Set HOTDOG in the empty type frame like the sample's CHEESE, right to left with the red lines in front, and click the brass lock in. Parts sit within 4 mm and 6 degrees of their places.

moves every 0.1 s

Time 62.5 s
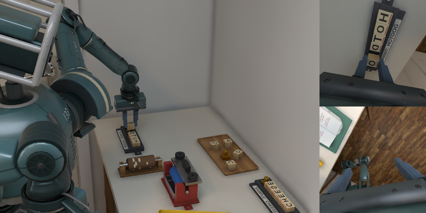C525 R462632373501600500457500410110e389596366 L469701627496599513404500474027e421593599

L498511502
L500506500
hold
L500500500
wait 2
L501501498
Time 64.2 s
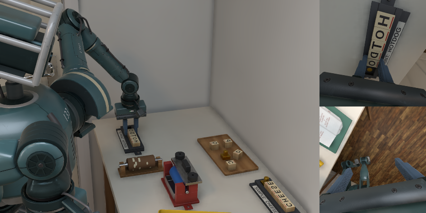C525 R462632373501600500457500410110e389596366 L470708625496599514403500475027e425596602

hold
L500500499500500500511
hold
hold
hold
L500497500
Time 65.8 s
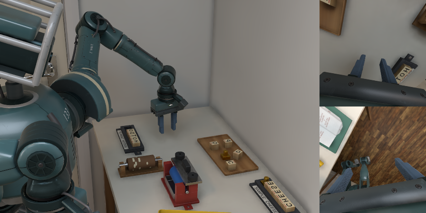C525 R462632373501600500457500410110e389596366 L504698611501600506411503455038e445600607

L556500478496489496500
L556499478496489495500
L556499477496490495500
L556500478497490495500
L556500478497489495500
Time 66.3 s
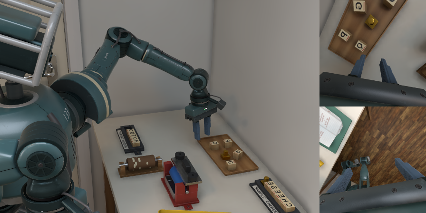C525 R462632373501600500457500410110e389596366 L539698598509600499424506435038e465614609

L553500480497489495500
L547501482498491495500
L539504485499494497500
L531507488499496498500
L521508492
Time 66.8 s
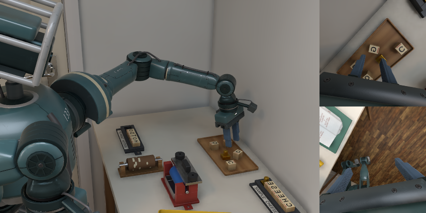C525 R462632373501600500457500410110e389596366 L563700589515599497435508424038e481633605

L511507496
L505505499
hold
L500501500
hold
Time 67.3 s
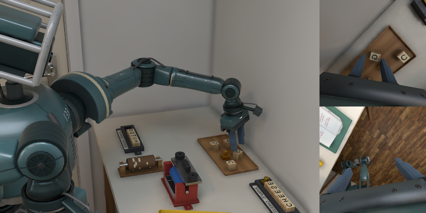C525 R462632373501600500457500410110e389596366 L566702588516599497435508424038e484637603

hold
L500503498
L501506495
L501512496500501500500
L500515498
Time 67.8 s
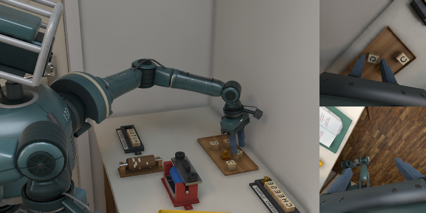C525 R462632373501600500457500410110e389596366 L566705587516599498435509425038e485638603

L500513499
L500509500500500499483
L500504500
L500501500500500500500
hold
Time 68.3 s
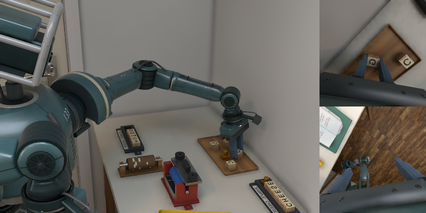C525 R462632373501600500457500410110e389596366 L566709587516599497434509425027e485639603

L500499500
L500494500
L499487500
L494476503
L485470507500501500500
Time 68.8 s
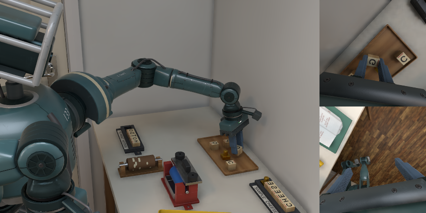C525 R462632373501600500457500410110e389596366 L565703587516599497434509425027e483636604

L470475514500504501500
L455485521499507501500
L447493525499509501500e458452510
L446498525499510501500
L446501526499511502500
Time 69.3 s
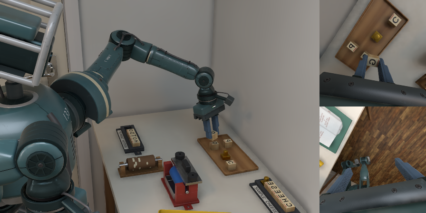C525 R462632373501600500457500410110e389596366 L541695598515599494425508434027e464613609

L446501526499511502500
L446501526499510502500
L446501526499510502500
L446500526500511502500
L446500526500511502500
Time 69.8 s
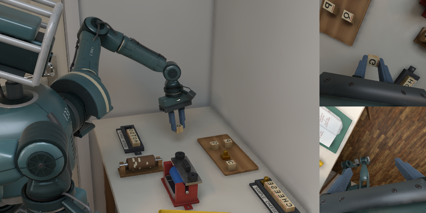C525 R462632373501600500457500410110e389596366 L511696612511599490413504450027e441603608

L446500526500510502500
L446501526499510502500
L447501525500510502500
L448501525500510502500e468500491
L452503523500509502500e474502492
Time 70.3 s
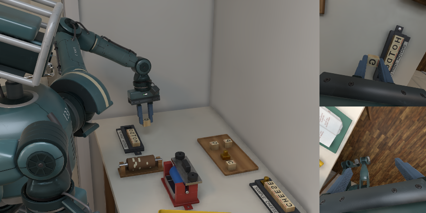C525 R462632373501600500457500410110e389596366 L482696625506599487405501467027e420603604

L459507520500507501500e482501493
L471513514e491502497
L483516509
L493515505
L498511502
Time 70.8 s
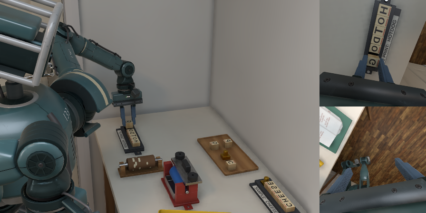C525 R462632373501600500457500410110e389596366 L468702632504599486404501473027e414606603

L500505500
hold
L500500500500501500500
L500500500
hold
